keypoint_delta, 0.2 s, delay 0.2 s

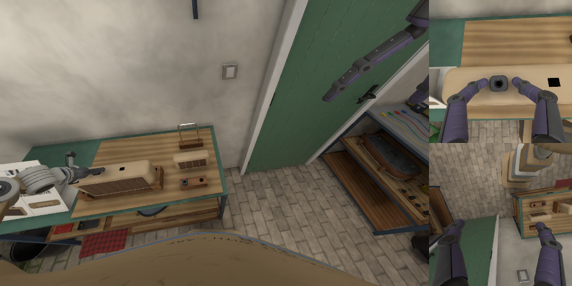R 275 142 215, 0 100 0, -100 0 4, 126, tips 0 -74 146, 0 74 147. L -546 596 303, -10 83 55, 98 1 17, 42, tips 0 29 145, 0 -30 146. Base. Head 2 52. Camera 1588, 0 79 61, 100 0 0

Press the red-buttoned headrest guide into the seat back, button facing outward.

R500500500499500500499500500 L499488500505500501494500499t500503501i500497500 B500500500 E499499
